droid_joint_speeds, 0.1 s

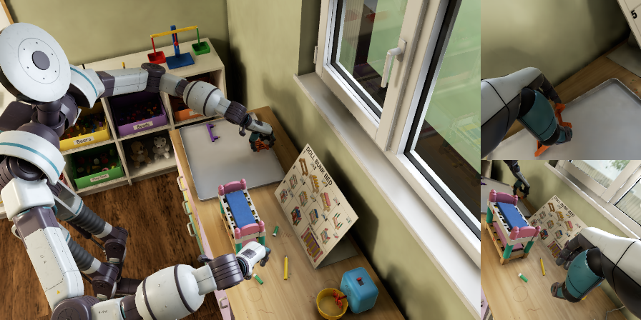R joints 64 51 -31 88 88 -69 -39, 777 -334 274, 8 13 -99, 56 81 15, 40, tips 22 28 153, 33 88 154, 9 88 154. L joints 63 56 -54 91 33 -61 59, 782 429 95, 1 0 -100, -94 -35 -1, 34, tips 22 -20 153, 22 -95 154, 9 -54 86. Torso joints 495. Base. Camera 843 -1106 1564, -8 70 -71, 100 6 -5

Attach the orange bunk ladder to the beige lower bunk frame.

[0.00, 0.00, 0.00, -0.01, 0.00, 0.00, 0.00, 0.66, 0.000, 0.000, 0.000, 0.000, 0.000, 0.000, 0.000, 0.000, 0.000, 0.02, 0.15, 0.07, 0.10, 0.14, -0.03, -0.09, 0.84, 0.000, 0.000, 0.000, 0.000, 0.000, 0.000, 0.000, 0.000, 0.000, 0.000, 0.000, 0.000, 0.00]
